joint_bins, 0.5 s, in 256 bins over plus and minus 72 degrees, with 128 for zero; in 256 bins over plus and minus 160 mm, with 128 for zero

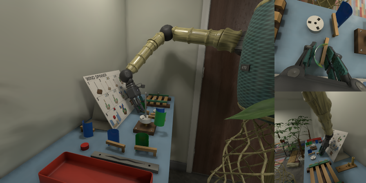R joints 108 30 41 95 -45 -65 50, 669 -159 36, -46 14 -88, 26 97 2, 34. Torso joints 696. Base. Camera 565 651 344, 16 -96 -23, -99 -16 0

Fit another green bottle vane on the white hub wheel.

131 123 130 127 133 126 131 73 128 128 128 128
